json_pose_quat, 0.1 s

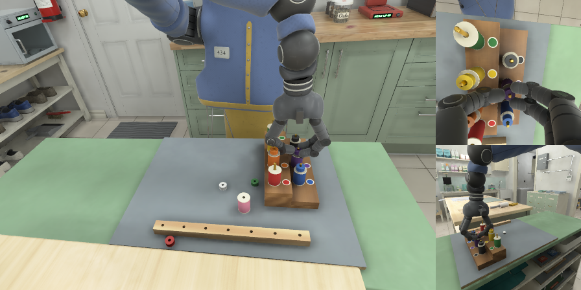R 550 272 82, -2 9 -100, -17 98 9, 7, tips 0 -17 157, 15 13 160, -15 13 160. Camera 1080 272 509, -73 -30 -61, -32 94 -9
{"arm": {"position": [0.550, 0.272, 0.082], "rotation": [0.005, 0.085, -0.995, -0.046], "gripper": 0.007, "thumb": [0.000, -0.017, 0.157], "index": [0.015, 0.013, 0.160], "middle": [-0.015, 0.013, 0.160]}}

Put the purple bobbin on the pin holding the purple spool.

{"arm": {"position": [0.551, 0.273, 0.080], "rotation": [0.005, 0.085, -0.995, -0.047], "gripper": 0.000, "thumb": [0.000, -0.012, 0.155], "index": [0.015, 0.007, 0.157], "middle": [-0.015, 0.007, 0.157]}}
